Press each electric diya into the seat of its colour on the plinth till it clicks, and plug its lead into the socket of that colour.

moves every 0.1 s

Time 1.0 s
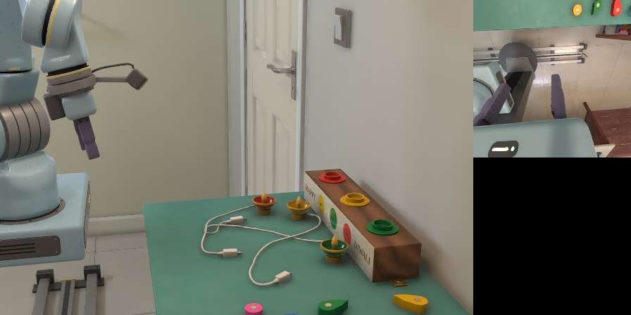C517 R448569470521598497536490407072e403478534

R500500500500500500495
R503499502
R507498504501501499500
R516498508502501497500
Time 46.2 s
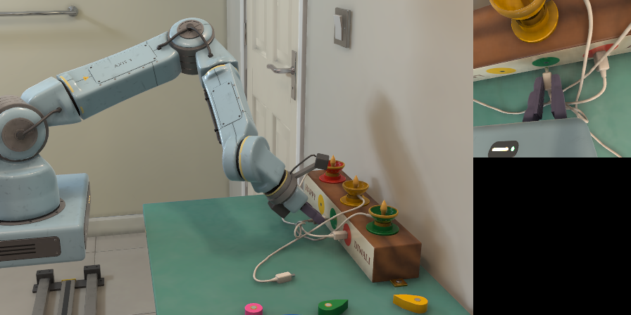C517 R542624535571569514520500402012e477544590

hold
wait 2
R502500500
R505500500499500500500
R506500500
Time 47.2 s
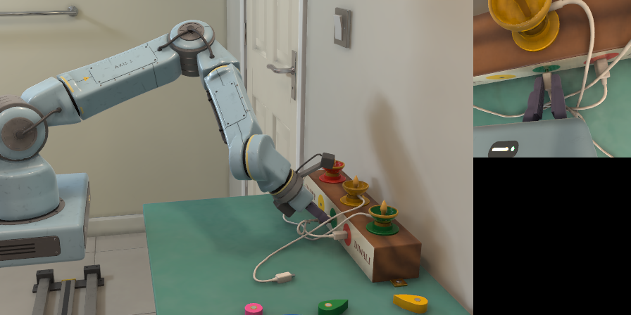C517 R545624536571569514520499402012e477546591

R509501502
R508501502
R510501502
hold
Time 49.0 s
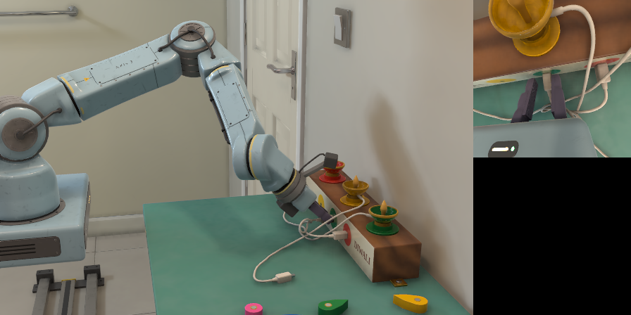C517 R546623536571569514520499402024e477546590

R491480491
R488472486500498500500
R483470475500496500500e497472477
R479473465501495500504e500474467
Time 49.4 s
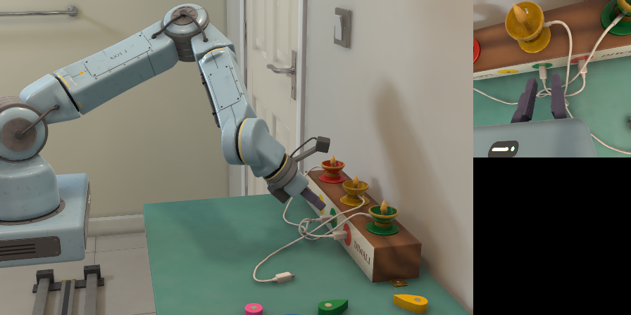C517 R540613529571569516523499403024e475536585

R477483458501494500500
R474494453500494500500
R474505452500494499500
R475511454500495499500
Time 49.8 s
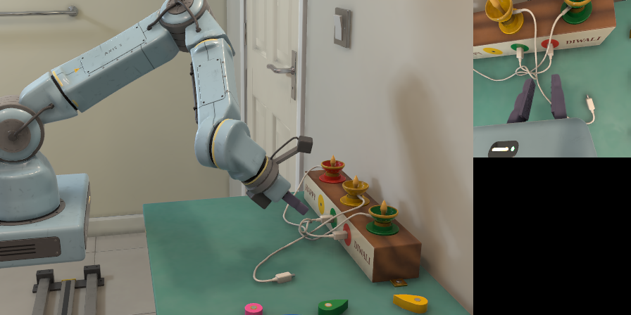C517 R529609510570568522531499405028e478529564

R475517454500495500500
R476520458500494500500e508512448
R479520462501495500500
R483518470501496500500
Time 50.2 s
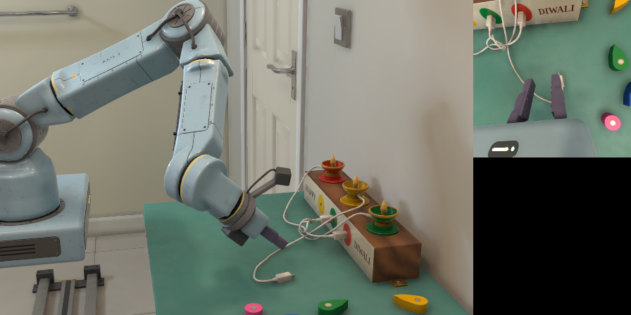C517 R519617491568568528538500408028e481533542

R488513479500497500500
R493507488
R497503495
R499501498500500500500
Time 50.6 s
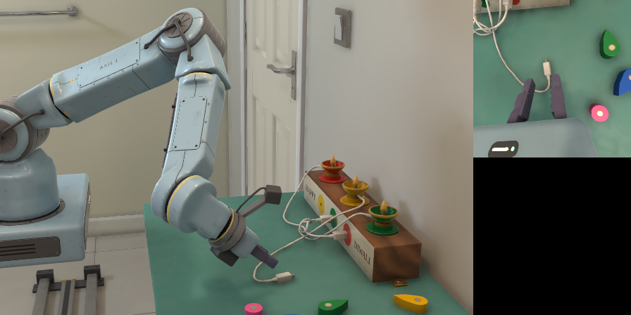C517 R516621485567567530541500409028e481535534

hold
hold
R504504502
R509509505
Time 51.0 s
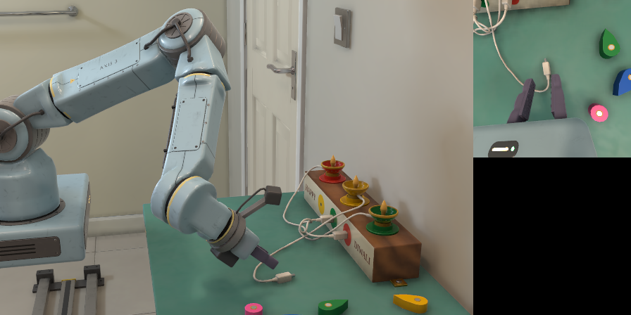C517 R516621485567567530541500409028e481536533

R514516508
R515520509
R510518508
R503513506
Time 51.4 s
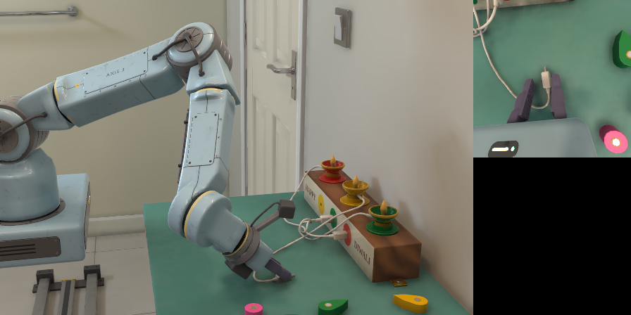C517 R522629489567568530541500409028e484542536

R500507503
hold
hold
R500499500500500500472
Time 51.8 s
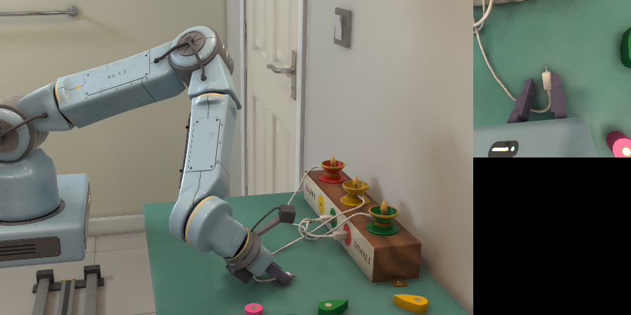C517 R522631490567567530541500409028e485543536

hold
hold
hold
hold
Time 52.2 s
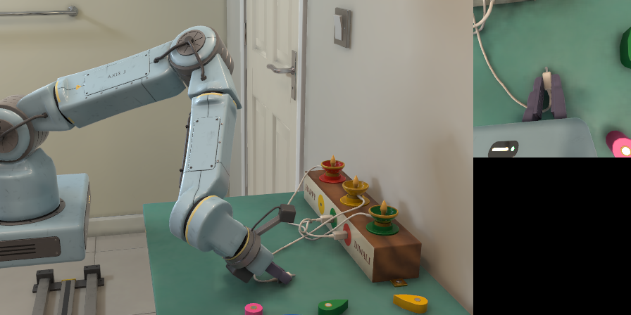C517 R522630490567567530541500409013e485543536

hold
hold
hold
R500495500
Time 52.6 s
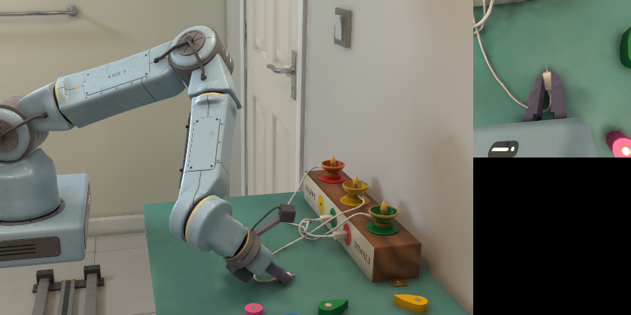C517 R522630490567567530541500409012e485543536

R499490503e499494507
R499485513500501500500
R499483524500502500500
R499481537500504500500
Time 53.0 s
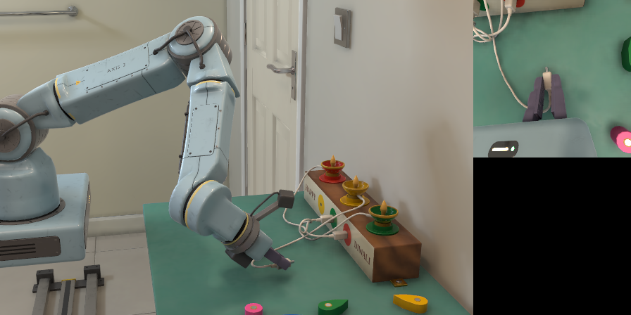C517 R521624495568567529540500408012e483538543

R499483546500504500500
R500487551500504500500e489485553
R501490552500505500500e487489556
R502493553500505500500e485492556
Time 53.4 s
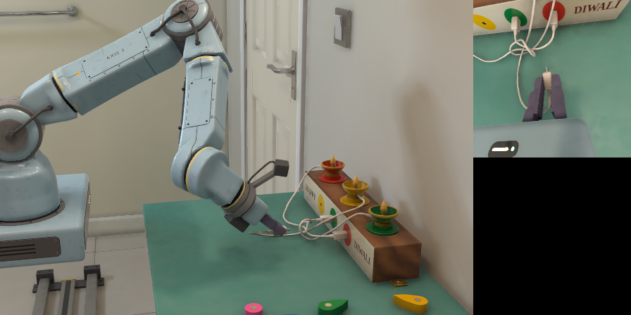C517 R521618516570568524533500406012e479531565

R505494553500505500500e483495555
R509497552500505500500e481500555
R513500550500505500500e480504552
R517504548500504500500e482510548
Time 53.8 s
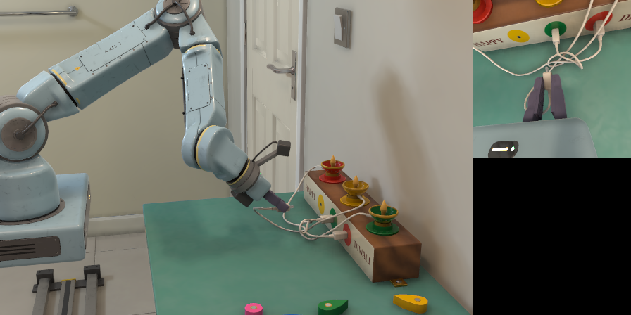C517 R525617538571568519526500403012e471530589

R522507544500504500500
R524512532500504500500
R524515521500503499500
R519512511
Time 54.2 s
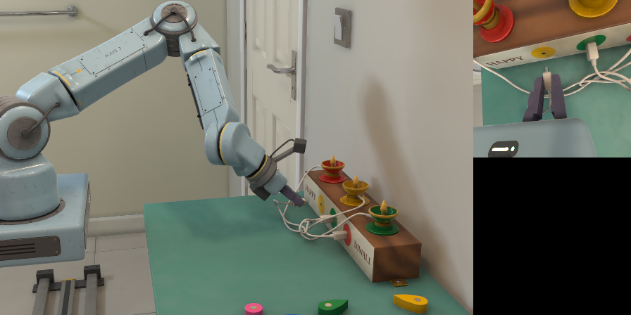C517 R534622553572567515521500402012e467537602

R513507505
R506503501
hold
hold
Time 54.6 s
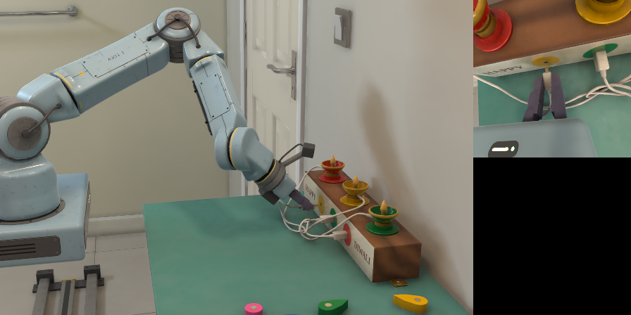C517 R538624554573567515520500402012e468540602

hold
R503500500500501500500
R505499501
R506499501
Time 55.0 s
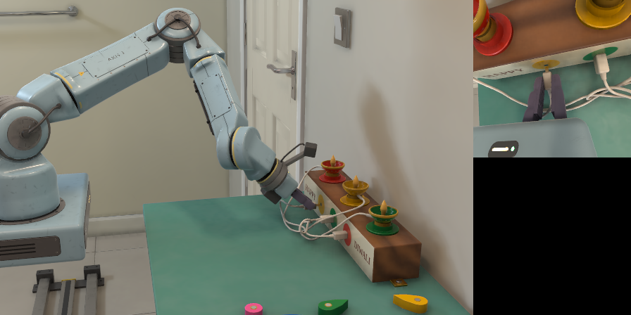C517 R539623554573567514520500402012e468540603

R505500501
R506500501
R507500501
R508500502500500500500
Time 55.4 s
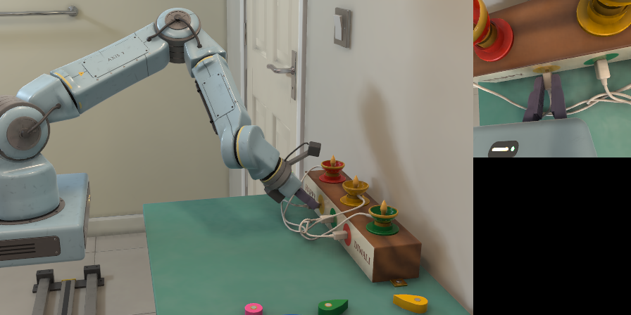C517 R541623555572568514520500402012e468540602

R509500502
R509500502
R509500502
R510500502
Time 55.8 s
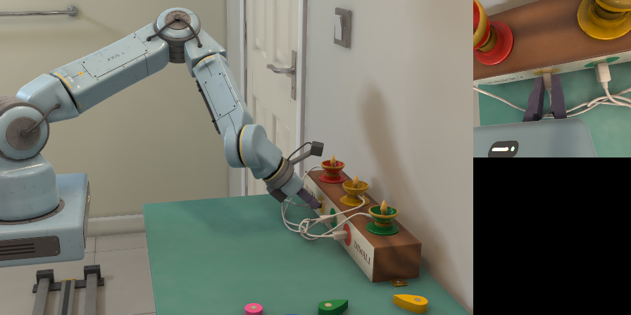C517 R542623555572568514520500402012e469540602

hold
hold
R505500501
R500500500
hold
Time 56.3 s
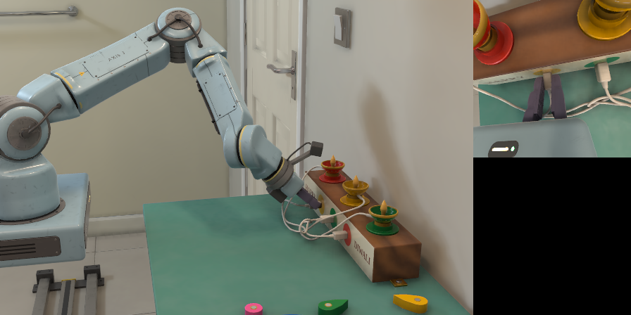C517 R542623555572568514520500402012e468540602

hold
R501500500
hold
hold
R501500500500500500512
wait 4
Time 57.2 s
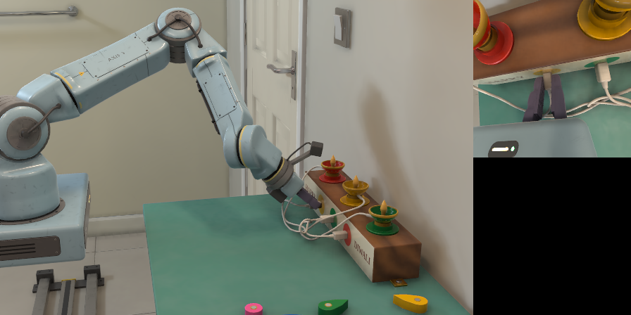C517 R542623555572568514520500402012e469540602

hold
hold
hold
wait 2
R497497498
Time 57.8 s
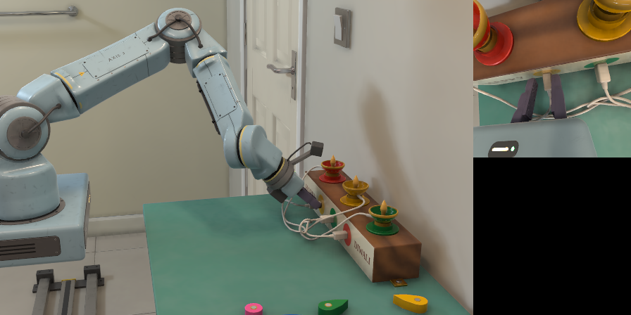C517 R542623555572568514520500402024e469540602

R494492495e498496499
R489483494
R484475496
R476467497
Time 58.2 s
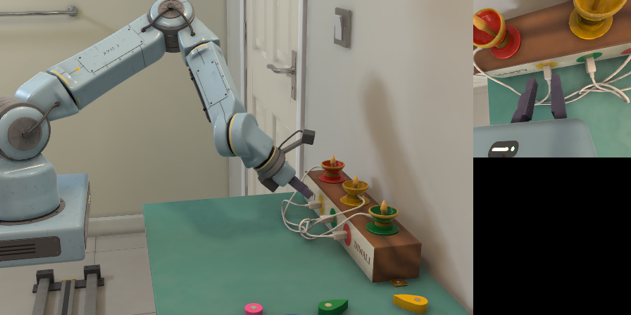C517 R536615553572567514520500402024e466534601

R471465496500500500540
R471469496500500500540
R474476497500500500540
R481485498500500500537
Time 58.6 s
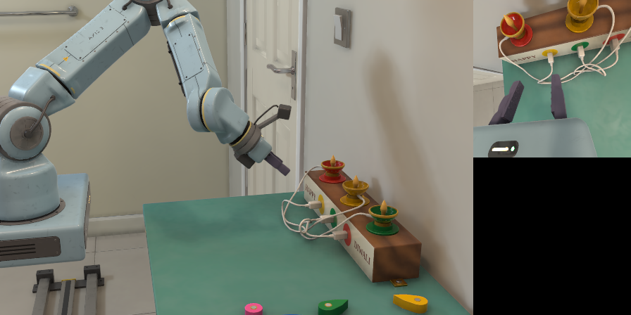C517 R524602551573567514520499402055e456519599

R488491499
R496496499
hold
hold
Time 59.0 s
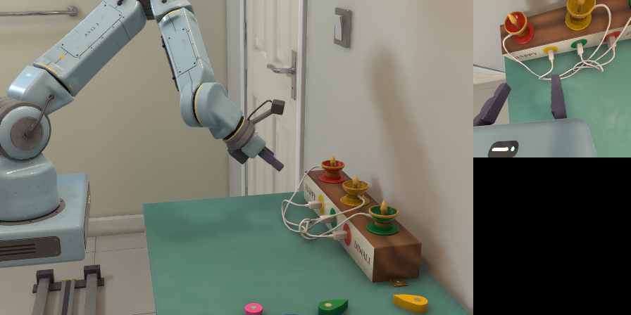C517 R523601551573567514520500402072e453516599

hold
hold
hold
hold
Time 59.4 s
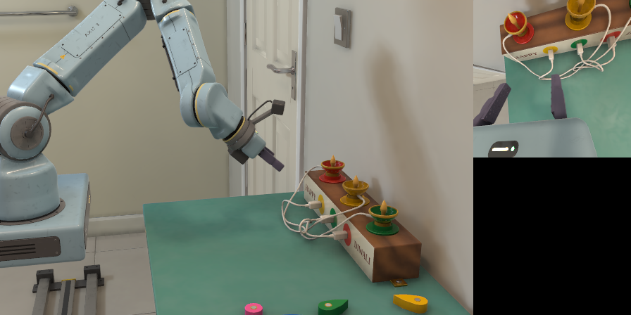C517 R523601551573567514520500402072e453516599

hold
hold
hold
hold
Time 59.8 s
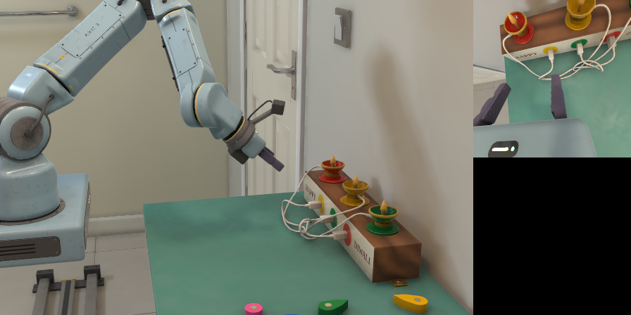C517 R523601551573567514520500402072e453516599

done
